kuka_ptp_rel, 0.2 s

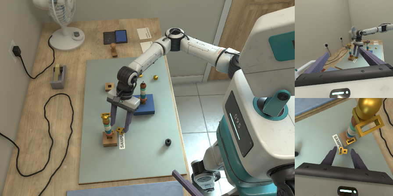R joints 81 49 -81 96 -93 73 -9, 538 -184 60, 20 28 -94, 82 -57 0, 59. L joints 1 45 22 134 -77 56 -30, 424 174 293, 56 -83 -7, -83 -55 -6, 128. Torso joints 378. Base. Camera 488 386 1015, -7 -60 -80, -99 11 1

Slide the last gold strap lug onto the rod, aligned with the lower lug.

R: PTP_REL {A1 -0.14, A2 -0.21, A3 0.01, A4 -0.39, A5 0.26, A6 0.01, A7 -0.99}
